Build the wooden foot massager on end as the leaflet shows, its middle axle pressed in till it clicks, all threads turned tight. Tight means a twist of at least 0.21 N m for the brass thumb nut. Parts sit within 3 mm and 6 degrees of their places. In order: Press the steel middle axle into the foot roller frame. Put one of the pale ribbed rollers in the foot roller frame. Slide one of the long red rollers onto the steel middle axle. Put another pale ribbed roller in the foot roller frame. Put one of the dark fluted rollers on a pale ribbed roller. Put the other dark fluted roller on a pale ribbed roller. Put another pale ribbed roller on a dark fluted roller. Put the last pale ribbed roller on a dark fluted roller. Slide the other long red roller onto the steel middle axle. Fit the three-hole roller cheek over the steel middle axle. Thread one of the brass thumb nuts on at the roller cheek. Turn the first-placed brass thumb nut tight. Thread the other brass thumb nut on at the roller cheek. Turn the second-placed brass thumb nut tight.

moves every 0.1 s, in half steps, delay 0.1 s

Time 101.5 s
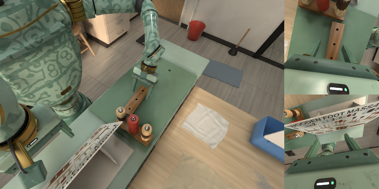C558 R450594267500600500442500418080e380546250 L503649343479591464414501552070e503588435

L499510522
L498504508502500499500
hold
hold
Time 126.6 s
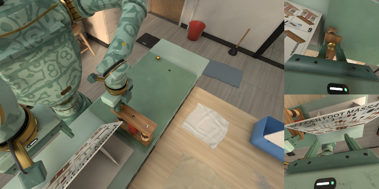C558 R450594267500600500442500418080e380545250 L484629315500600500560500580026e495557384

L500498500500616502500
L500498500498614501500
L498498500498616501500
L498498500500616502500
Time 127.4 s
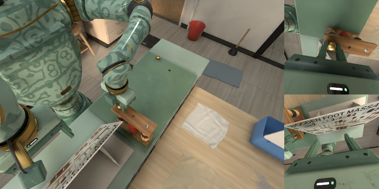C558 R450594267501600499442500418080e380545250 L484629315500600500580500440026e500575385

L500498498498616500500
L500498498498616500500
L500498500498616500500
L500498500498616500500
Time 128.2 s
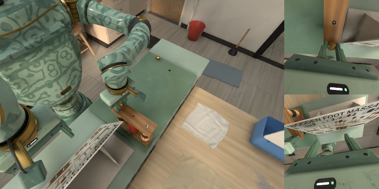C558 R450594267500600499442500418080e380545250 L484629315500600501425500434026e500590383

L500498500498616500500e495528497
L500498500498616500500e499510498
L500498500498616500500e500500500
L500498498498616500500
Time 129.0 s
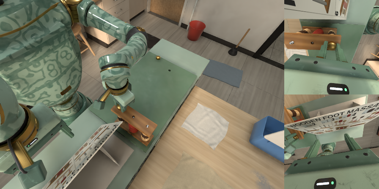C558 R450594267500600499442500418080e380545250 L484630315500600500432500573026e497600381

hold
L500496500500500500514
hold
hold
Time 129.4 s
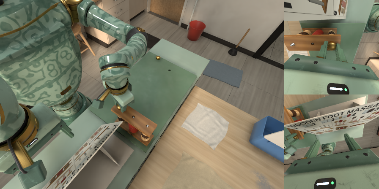C558 R450594267500600499442500418080e380545250 L484630315500600500434500575031e497600381

L498500500
L498500500498490500500
L498500501500452500500
L500500502500412500500
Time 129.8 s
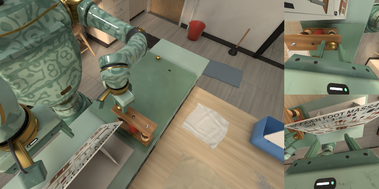C558 R450594267500600499442500418080e380545250 L484629315500600500433500575040e497600381

L500498502500392500500
L498498500500386500500
L498498501501386502500
L498498501500386502500e506466508
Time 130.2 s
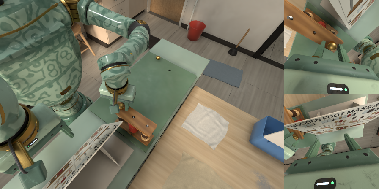C558 R450594267500600499442500418080e380545250 L484629315500600500402500522040e499592383

L500498500500386500500
L500500500500386500500
L500498502500386500500
L498498501502386500500
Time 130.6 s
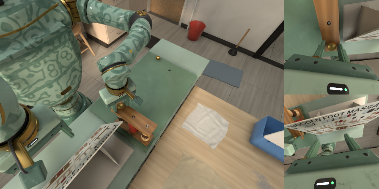C558 R450594267500600499442500418080e380546250 L484629315500600500424500434040e500584384

L498498501502386500500
L498500500500388500500
L500500502500388500500
L500498502500386500500
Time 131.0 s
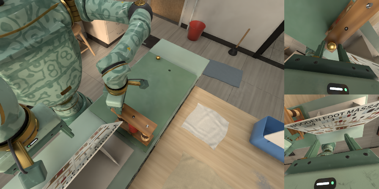C558 R450594267500600499442500418080e380546250 L484630315500600500497500400040e500575385

L500498502500386500500
L498498500500386500500
L498498500500386502500
L500498502500386500500
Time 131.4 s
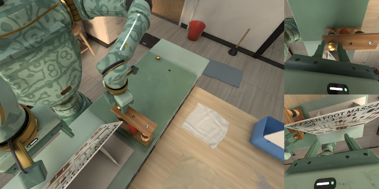C558 R450594267500600499442500418080e380546250 L484629315500600500571500430040e498567385

L500500502502386500500
L500500502502386500500
L500498500500386500500
L500498500500386500500
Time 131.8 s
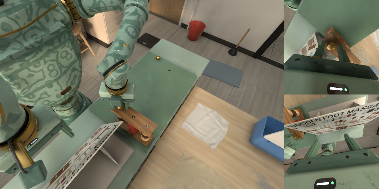C558 R450594267500600499442500418080e380546250 L484630315500600500600500505040e495558384

L498498501500386500500
L500500502500386500500
L500500502500388500500e489482495
L500498500500394500500e500500500
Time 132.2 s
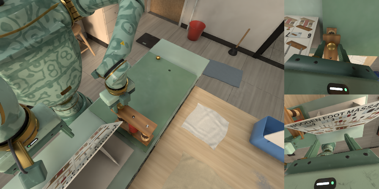C558 R450594267500600499442500418080e380546250 L484629315500600500564500577040e491550383

L500498500500432500500
L500500502500474500500
hold
hold
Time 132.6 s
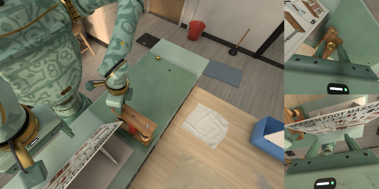C558 R450594267500600499442500418080e380546250 L484629315500600500519500598040e491550382

hold
L500498500500500500460
hold
hold
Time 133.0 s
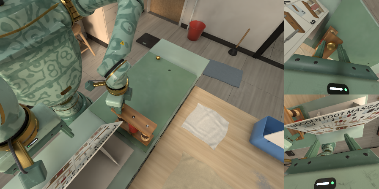C558 R450594267500600499442500418080e380546250 L484629315500600500518500598027e491550382

hold
L500498502500526500500
L498498501500570500500
L498498501500602500500
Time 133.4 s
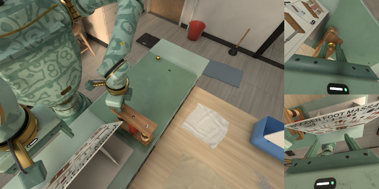C558 R450594267500600500442500418080e380546250 L484629315500600500525500597027e491550383

L498498501500614502500
L500498500500616502500
L498498500498616500500
L498498500498614500500
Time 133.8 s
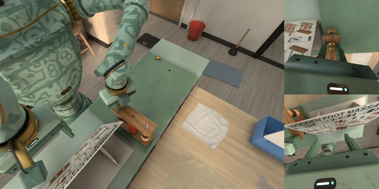C558 R450594267500600499442500418080e380546250 L484630315500600501586500551027e496559384

L500498500498616501500
L500498500500616502500
L500498500500616500500
L498498500500614500500
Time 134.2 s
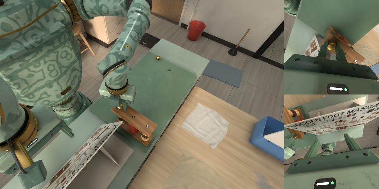C558 R450594267500600499442500418080e380546250 L484630315500600500598500481027e499568385

L500498500498616500500
L500498500498616500500
L500498500498616500500
L500498500498616500500
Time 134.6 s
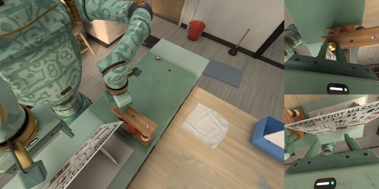C558 R450594267500600499442500418080e380546250 L484630315500600500543500410027e500577385

L499498498498616500500
L500498498498614500500
L500498500498614500500
L500498500498616500500
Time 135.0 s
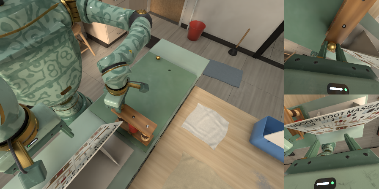C558 R450594267500600499442500418080e380546250 L484630315500600500462500408027e500585384

L500498500498616500500
L500496500498616500500
L500496498498616500500
L499498498498616500500
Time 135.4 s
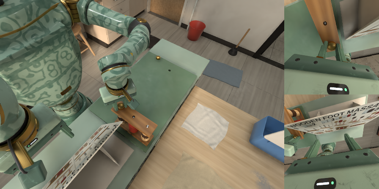C558 R450594267500600499442500418080e380546250 L484630315500600501406500467027e499592383

L498498500498616500500e495516495
L500498500498616500500
L500496500498614500500
L500498500498590500500
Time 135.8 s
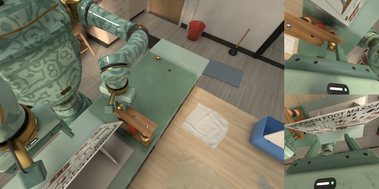C558 R450594267500600499442500418080e380545250 L484630315500600500408500538027e498597382

L498498500498546500500
hold
hold
L500496500500500500500
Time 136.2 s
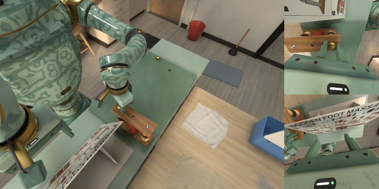C558 R450594267500600499442500418080e380545250 L484630315500600500438500579027e497601381

hold
hold
L500496500500500498513
hold
L498498501500500500500
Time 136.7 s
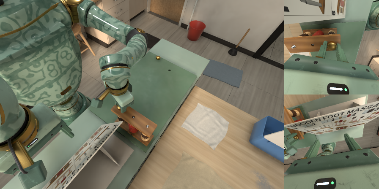C558 R450594267500600499442500418080e380545250 L484630315500600500439500579040e497601381

L498500501
L500500502500486500500
L500500500500444500500
L500500500500406500500
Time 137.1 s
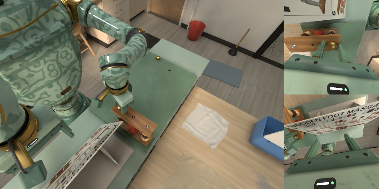C558 R450594267500600499442500418080e380545250 L484630315500600500436500577040e497600381

L500500502500388500500
L498498501500386500500
L498498501500384502500e507464506
L498498500500384502500
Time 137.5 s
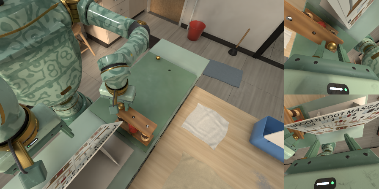C558 R450594267500600499442500418080e380545250 L484630315500600500403500524040e499592383

L500500500500386500500
L500498502500386500500
L500498502500384500500
L500498502502384500500
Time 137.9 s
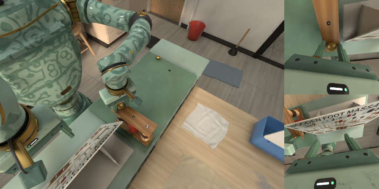C558 R450594267500600499442500418080e380545250 L484630315500600500424500436040e500584384

L498498500501386502500
L498498500500386502500
L500500502500386500500
L500500502500386500500
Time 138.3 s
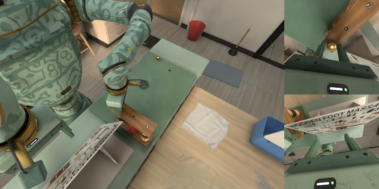C558 R450594267500600499442500418080e380545250 L484630315500600500486500401040e500575385

L498498501502386500500
L498498501502384500500
L500498502500384500500
L500500502500386500500
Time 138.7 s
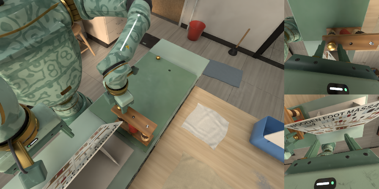C558 R450594267500600499442500418080e380545250 L484630315500600500571500430040e498567385

L500500500500386500500
L498498500502384500500
L498498501502384500500
L500498502500384500500
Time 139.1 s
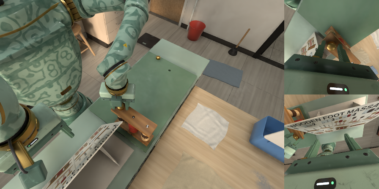C558 R450594267500600499442500418080e380545250 L484630315500600500600500506040e496559384

L500500502500386500500
L500498502500386500500e481470491
L500498500500386500500e487480495
L500498500500398500500e498496500
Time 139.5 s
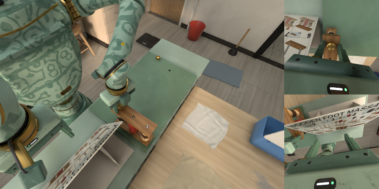C558 R450594267500600499442500418080e380546250 L484630315500600500571500571040e491551383

L500500502500440500500
L500500502500480500500
hold
hold
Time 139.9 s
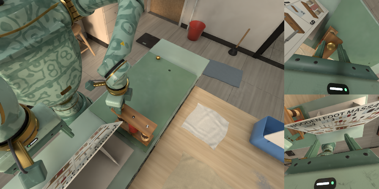C558 R450594267500600499442500418080e380545250 L484630315500600500520500598040e491550382

L498498500500500500460
hold
hold
hold
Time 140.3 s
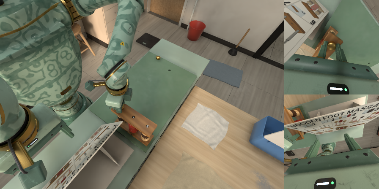C558 R450594267500600500442500418080e380545250 L484630315500600500520500598027e491550382

L500500502500502500500
L500500502500534500500
L500500502500578500500
L500498502500608500500
L500498502498616500500
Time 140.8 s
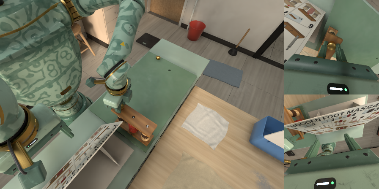C558 R450594267500600500442500418080e380545250 L484630315500600500545500589027e493553383

L500498502500616500500
L498498500500614500500
L498498500500614502500
L498498500500616502500
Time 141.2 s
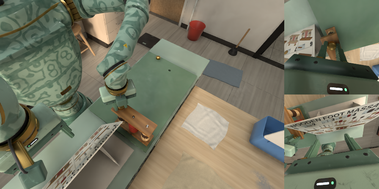C558 R450594267500600499442500418080e380545250 L484630315501600500596499527027e497562385

L498498500500616502500
L498498500498616501500
L500498500498616501500
L500498500498616500500
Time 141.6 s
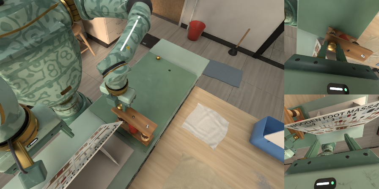C558 R450594267500600499442500418080e380545250 L484630315500600500585500447027e499571385

L500498500500614500500
L500498500498614500500
L499498498498616500500
L500498500498616500500
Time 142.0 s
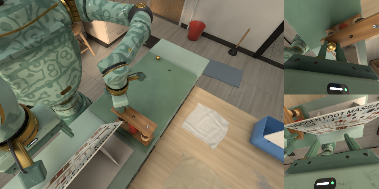C558 R450594267500600499442500418080e380545250 L484630315500600500517500402027e500579385

L500498500498616500500
L500498500498616500500
L500498498498616500500
L500498498498614500500
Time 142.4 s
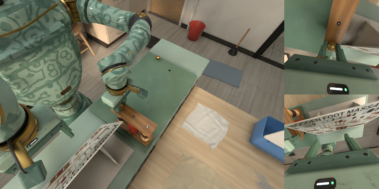C558 R450594267500600499442500418080e380545250 L484630315500600501438501421027e500587384

L500498500498614500500
L500498500498616500500
L500498500498616501500
L498498500498616501500e497516497
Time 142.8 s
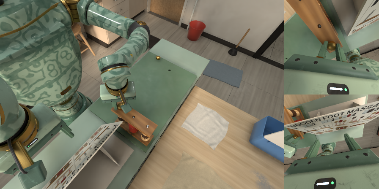C558 R450594267500600499442500418080e380545250 L484630315500600501402500482027e499595382

L498498500498616500500
L500498500498614500500
L500496500500582500500
L500496498500538500500
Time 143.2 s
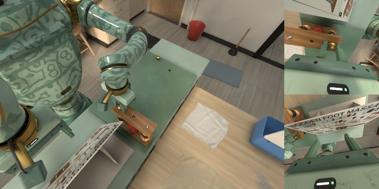C558 R450594267500600499442500418080e380545250 L484630315500600500428500569027e497600381

hold
hold
L498498500498498500513
hold
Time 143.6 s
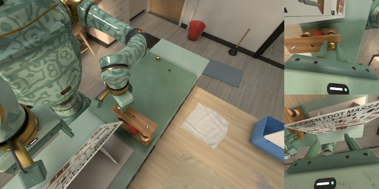C558 R450594267500600499442500418080e380545250 L484630315500600500440499580027e497601381

hold
hold
hold
L500500502502468500500
L500500502502424500500
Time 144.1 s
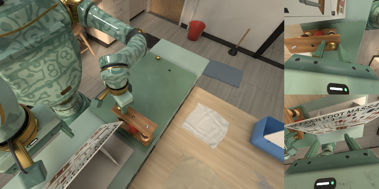C558 R450594267500600499442500418080e380545250 L484630315500600500440500580040e497601381

L500498500500394500500
L498498501500386500500e510464509
L498498501500386500500
L500498502500386500500
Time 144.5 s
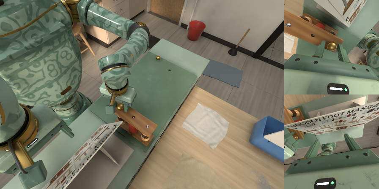C558 R450594267500600499442500418080e380546250 L484630315500600500403500526040e499594383

L500498500500386500500
L498498501500386502500
L498498501500386502500
L500498502502386500500
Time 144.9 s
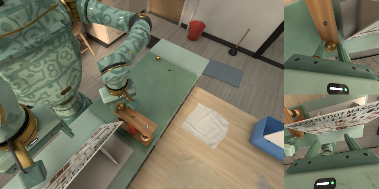C558 R450594267500600499442500418080e380546250 L484630315500600500416500446040e500585384

L500500500502386500500e498466500
L498500500500386500500
L498498501500386500500
L500498502500386500500
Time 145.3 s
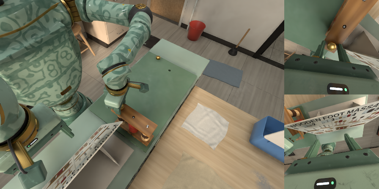C558 R450594267500600499442500418080e380545250 L484630315500600500482500402040e500578385

L500498500500386500500
L500500500502388500500
L500500502500386500500
L498498501500386500500
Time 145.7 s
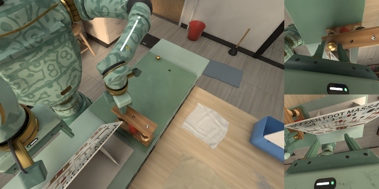C558 R450594267500600499442500418080e380545250 L484630315500600500560500420040e499569385

L498498501500386500500
L500498500500386502500
L500500502500386500500
L500500502500386500500
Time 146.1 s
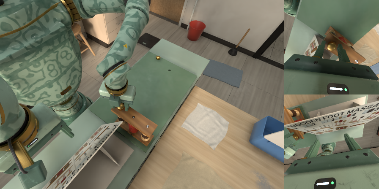C558 R450594267500600499442500418080e380545250 L484630315501600500598499480040e497561384

L498498501500386500500
L498498500500388500500
L500498500500420500500
L500500502500464500500
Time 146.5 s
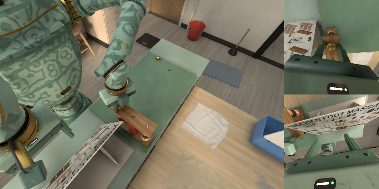C558 R450594267500600499442500418080e380545250 L484630315501600500575500566040e492553383

L500500502
hold
hold
L498498500500500500460
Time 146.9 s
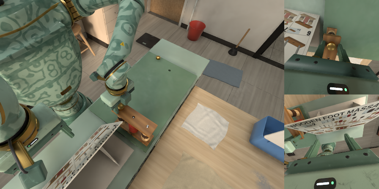C558 R450594267500600499442500418080e380545250 L484630315501600500563500578040e492551383

hold
L500498502
hold
L500498502500502500500
L500498502500532500500
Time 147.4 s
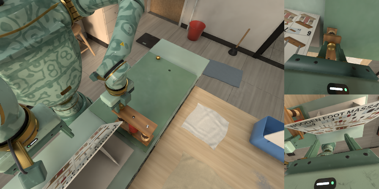C558 R450594267500600500442500418080e380545250 L484630315500600500563500578026e492551383

L500498502500574502500
L500498502500602502500e519532509
L500498500500608500500
L498498500500608500500
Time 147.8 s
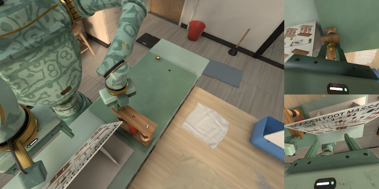C558 R450594267500600500442500418080e380545250 L484630315500600500590500543026e494556384

L498498500500608502500
L498498500498610501500
L500498500498610501500
L498498500500610502500
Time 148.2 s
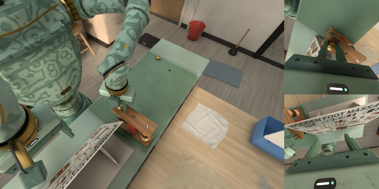C558 R450594267500600500442500418080e380545250 L484630315500600500594500466026e498564385

L498498500500608500500
L498498500500608500500
L500498500500608500500
L500498502500610500500
